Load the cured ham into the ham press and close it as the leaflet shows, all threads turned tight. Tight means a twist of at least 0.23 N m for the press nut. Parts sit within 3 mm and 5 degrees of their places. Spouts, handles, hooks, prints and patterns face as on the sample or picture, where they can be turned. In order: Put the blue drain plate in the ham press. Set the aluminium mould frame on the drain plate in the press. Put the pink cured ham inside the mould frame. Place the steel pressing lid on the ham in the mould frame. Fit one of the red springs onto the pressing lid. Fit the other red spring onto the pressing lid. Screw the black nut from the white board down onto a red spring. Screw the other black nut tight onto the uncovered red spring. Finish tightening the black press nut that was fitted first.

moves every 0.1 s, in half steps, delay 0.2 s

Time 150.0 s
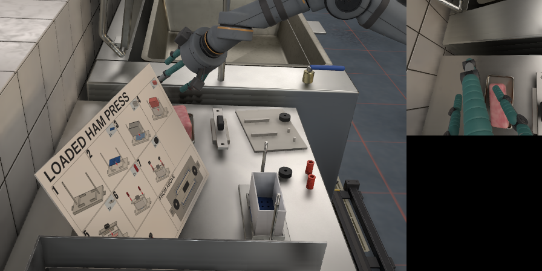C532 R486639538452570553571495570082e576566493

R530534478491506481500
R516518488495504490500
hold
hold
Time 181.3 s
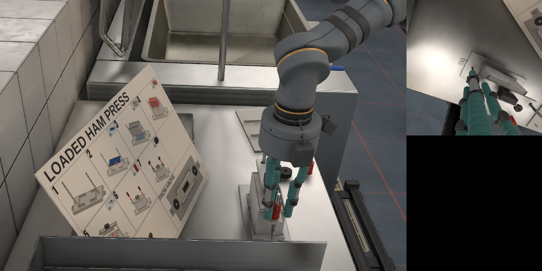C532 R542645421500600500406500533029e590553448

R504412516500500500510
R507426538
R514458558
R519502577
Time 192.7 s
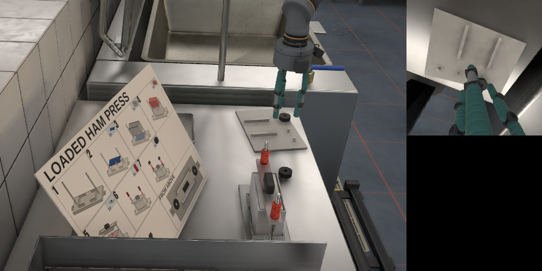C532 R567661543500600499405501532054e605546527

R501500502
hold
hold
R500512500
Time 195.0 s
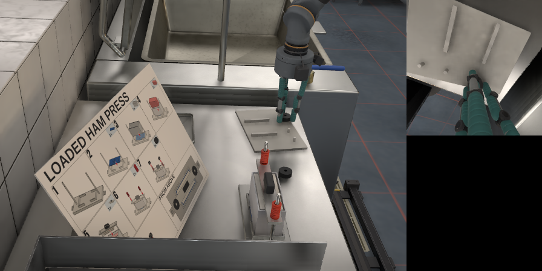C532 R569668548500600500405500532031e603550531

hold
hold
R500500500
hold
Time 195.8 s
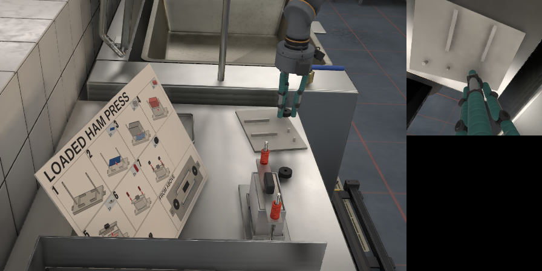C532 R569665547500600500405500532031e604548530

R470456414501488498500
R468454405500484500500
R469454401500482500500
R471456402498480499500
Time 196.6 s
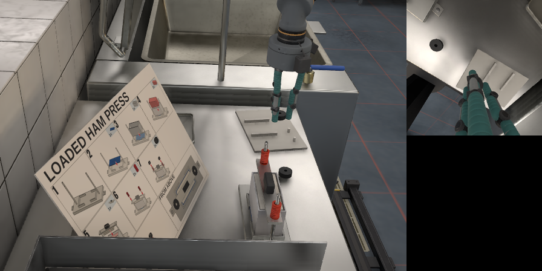C532 R557647511501600501401501511031e604539507

R471456402498476499500
R469458401500474500500
R469458401500470500500
R469462401500468500500
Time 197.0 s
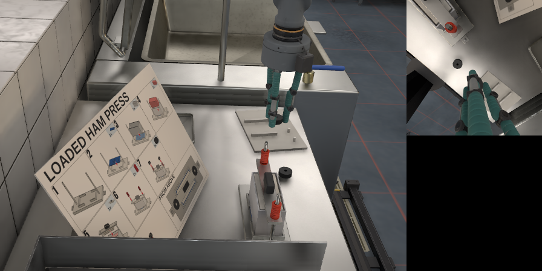C532 R550637489501600501400501492031e602538494

R470472405500468500500
R476494428500474500500
R485514454499482502500
R492514477498490501500
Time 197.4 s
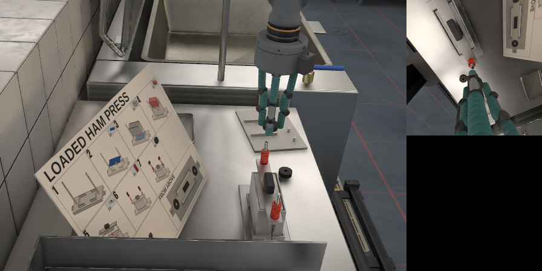C532 R543630468501600502405502469031e598540481

hold
hold
hold
hold
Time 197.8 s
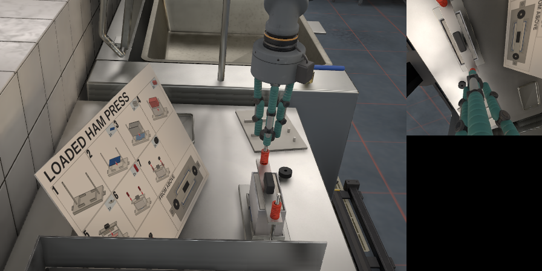C532 R541632464501600501407501463031e596542477

R500506500
R502510501
R500510500
R500510500
R500510500
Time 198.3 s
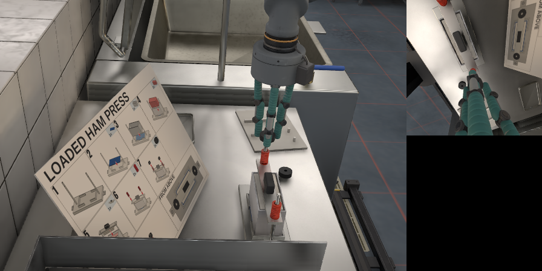C532 R542633464501600501407501463031e595542477

R500510500
R500510500
R500510500
R500510500
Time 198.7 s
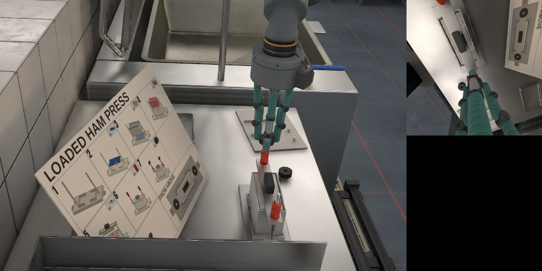C532 R542635464501600501407501463031e595543477

R500510500
R500510500
R499510502
R500500500
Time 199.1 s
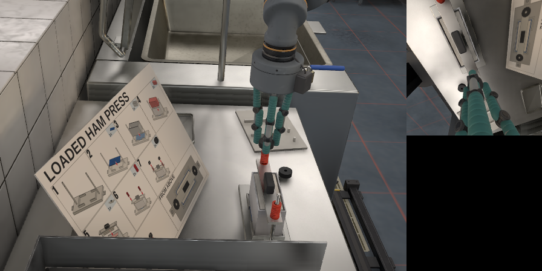C532 R542637464501600501407501463031e594543477

hold
hold
hold
hold
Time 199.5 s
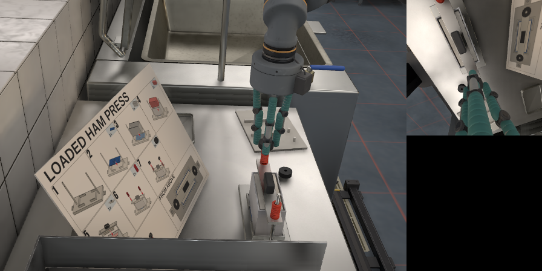C532 R542638464501600501407501463031e594543477

hold
R499500502500546500500
R499500502500590500500
R499500502500606500500
R502500501501608498500
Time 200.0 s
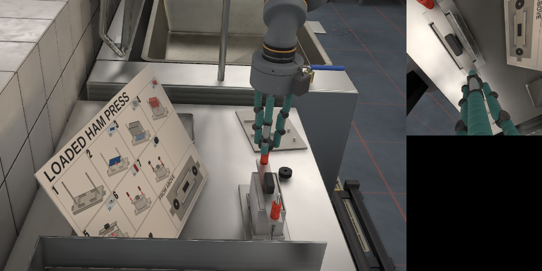C532 R541638464501600501401501486031e594543477

R502500501501608498500
R502500501500608500500
R502500501500608500500
R502500501499608498500
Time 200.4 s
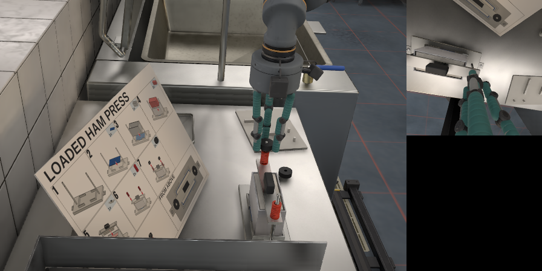C532 R541638464501600500421500562031e594543476

R502500501499608498500
R500500500500608500500
R501500498500608500500
R501500498498608499500
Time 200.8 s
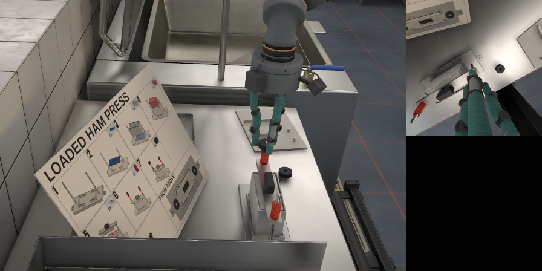C532 R541638464500600499491501600031e594542475

R501500498498608499500
R501500498500608500500
R499500498498608499500
R499500498498608499500
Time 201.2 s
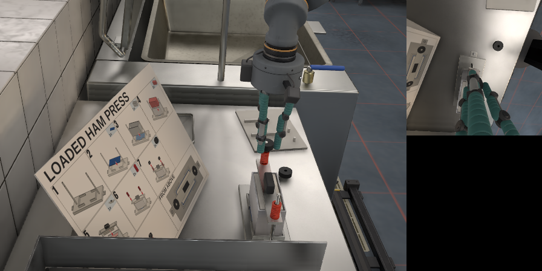C532 R542638464499600499566501575031e595541473

R499500498500608500500
R498500499500608500500
R498500499498608499500
R498500499498608499500
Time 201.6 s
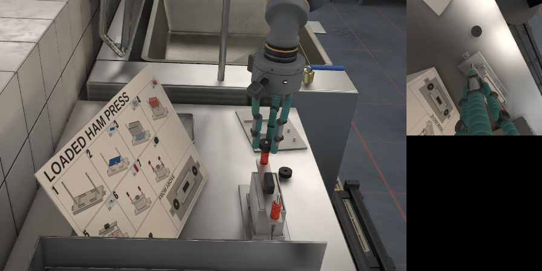C532 R542638464499600500600501503031e596540471

R496500499500608500500
R496500499500608500500
R496500499500608500500
R496500501500600500500
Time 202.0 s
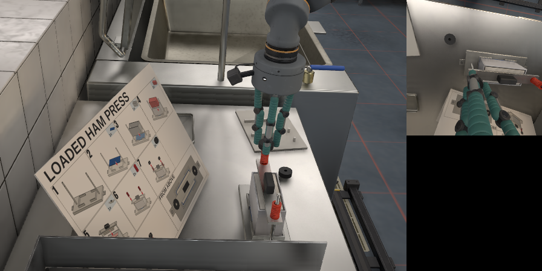C532 R542638464499600500571501429031e596540468

R498500501500562500500
R498500501500522500500
hold
hold
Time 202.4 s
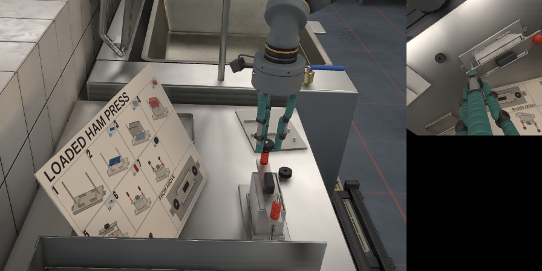C532 R542638464499600501520501402031e596541466

R498500501500454500510
R498500501500406500509
R498500501500388500500
R500500500500390500500
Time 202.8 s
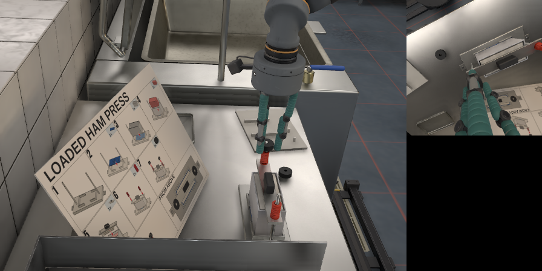C532 R542638464499600501542501409035e596540466

R500500500500390500500
R500500500500390500500e497500522
R500500500500390500500
R501500502498388499500
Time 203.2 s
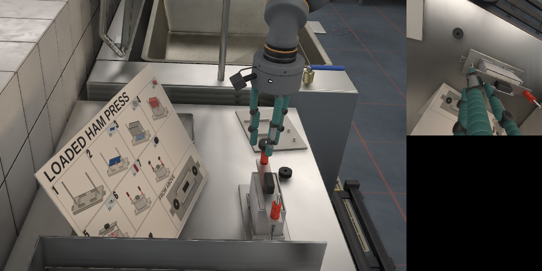C532 R541638464499600500595501470040e596540469

R501500498498388499500
R501500498498390501500
R500500500499390502500
R499500502500390500500
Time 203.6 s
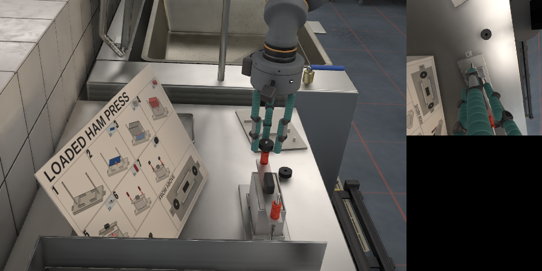C532 R542638464500600499586501551040e595541472

R500500500500390500500
R501502498500390500500
R500500500500390500500
R500500500500390500500
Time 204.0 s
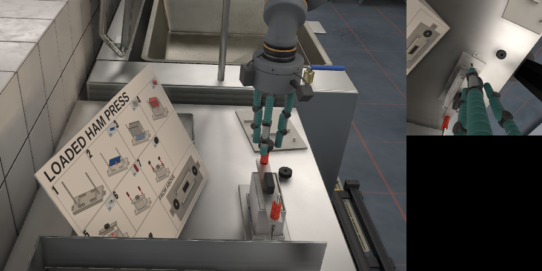C532 R542638464500600499520501598040e595541474

R500500500500388500500
R500500500500388500500
R500500500500390500500
R500500500500390500500
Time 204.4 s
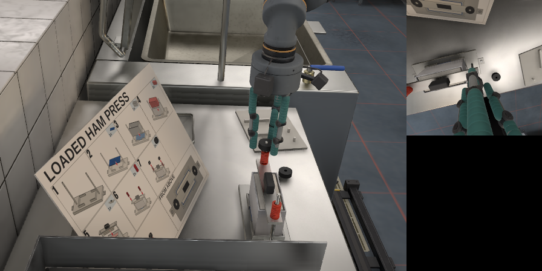C532 R542638464501600500441501581040e594542476

R500500500500390500500
R500500500500390500488
R500500500500390500500
R500500500500404500500
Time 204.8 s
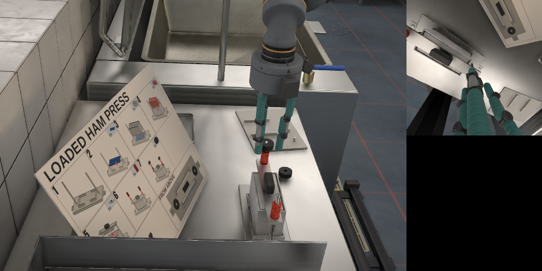C532 R541638464501600501401501511040e594543476

R500500500500480500500
R500500500500564500500
R500500500500604500500
R502500501500612500496
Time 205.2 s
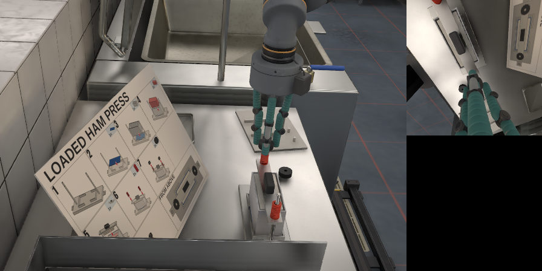C532 R541638464501600501403501474031e594544477

R502500501500612500500
R502500501500612500500
R502500501500612500500
R502500501499610498500
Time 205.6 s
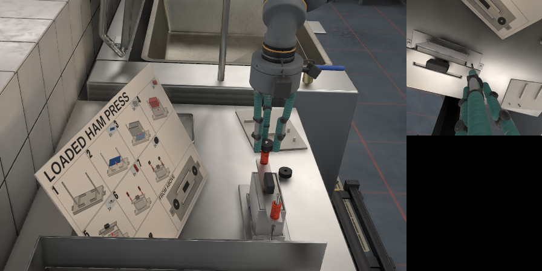C532 R541638464501600500416501554031e594543476

R500500500499610498500
R500500500500610500500
R501500498500610500500
R501500498498612499500
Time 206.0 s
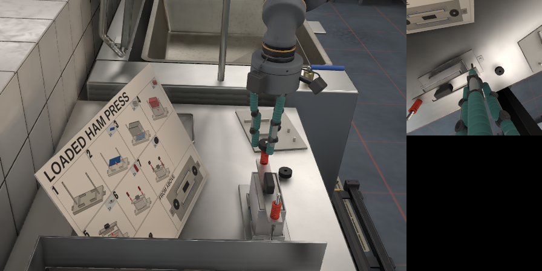C532 R541638464501600499484501599031e594542475

R501502498500612500500
R501502498501610498500
R499502498498610499500
R499502498498610499500
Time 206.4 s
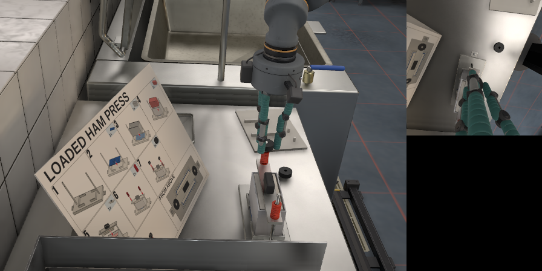C532 R542638464500600499562501578031e595541473

R499502498498610499500
R498502499498612499500
R498502499498612499500
R498502499500610500500e499500496
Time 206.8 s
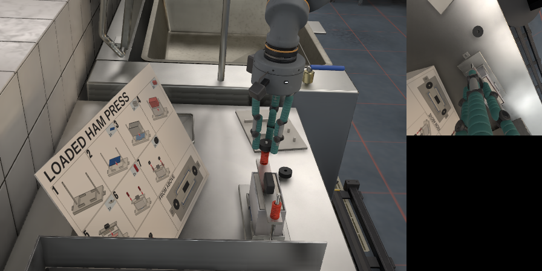C532 R542638464499600500600501507031e595540471

R496502499500610500500
R496502499498610499500
R496502499500610500500
R498502501500604500500
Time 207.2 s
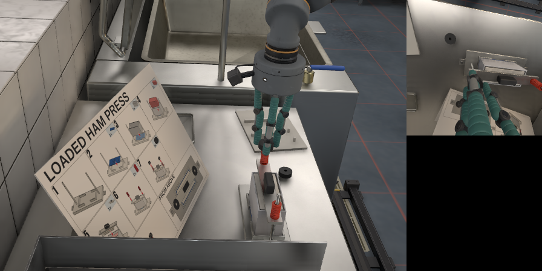C532 R542638464499600500572501431031e596540469

R498502501500566500500
hold
hold
hold
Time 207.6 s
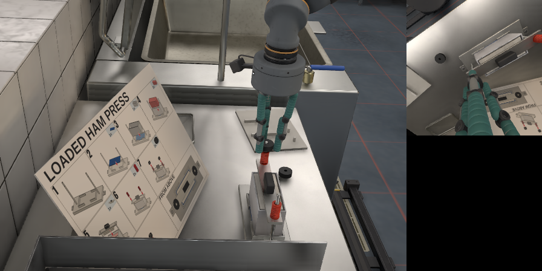C532 R542638464499600501520501402031e596540467

R498502501500454500510
R498502501500408500509
R498500501500390500500
R500498500499388502500
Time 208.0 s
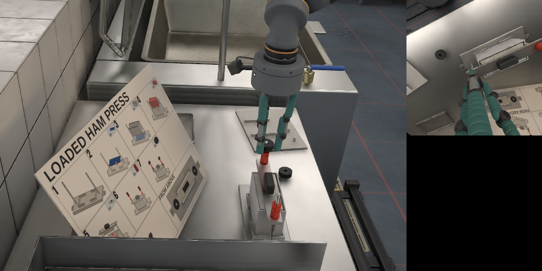C532 R542638464499600501542501409035e596540467

R501498498499388502500
R501500498500390500500
R500502500500390500500
R500502500500390500500
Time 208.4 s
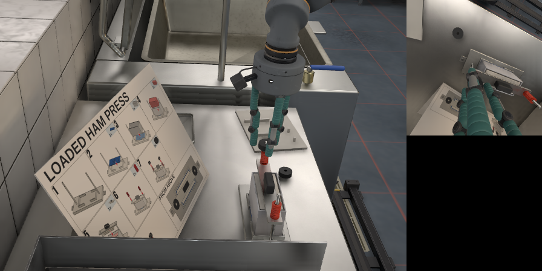C532 R542638464499600500595501470040e596540470

R500500500500390500500
R500498500500388500500
R500500500500388500500
R500500500500390500500
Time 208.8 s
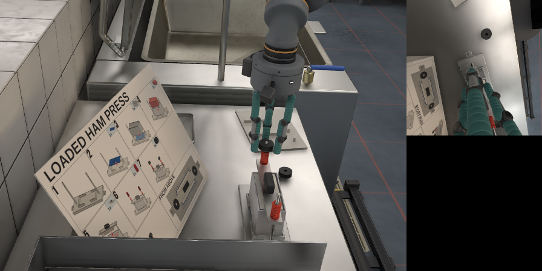C532 R542638464499600500586501551040e595540472

R500500500498390499500
R502500501498390499500
R502500501500390500500
R500500500500390500500
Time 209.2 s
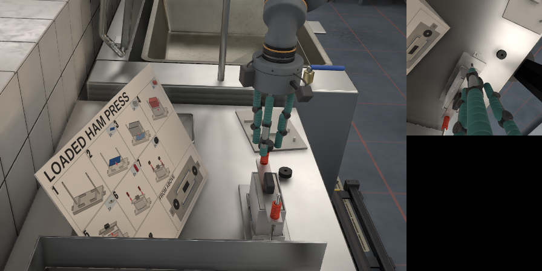C532 R542638464500600499520501598040e595541474

R498500499500388500500
R500500500500388500500
R500500500499390502500
R500500500499390502500
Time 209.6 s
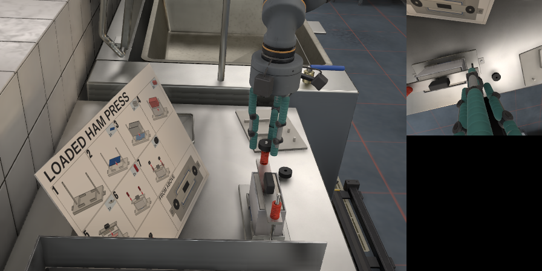C532 R542638464501600500441501581040e594542475

R500502500500390500500
R500502500500390500488
R500500500500390500500
R500498500500404500500
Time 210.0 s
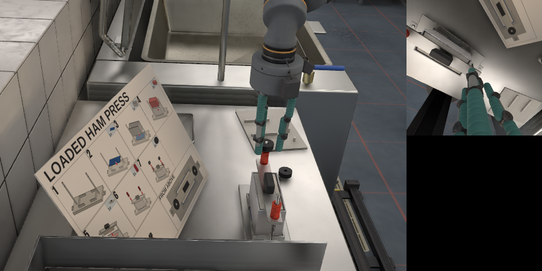C532 R542638464501600500401501511040e594543476

R500500500500482500500
R500500500500564500500
R500500500500604500500
R500500500501612498496
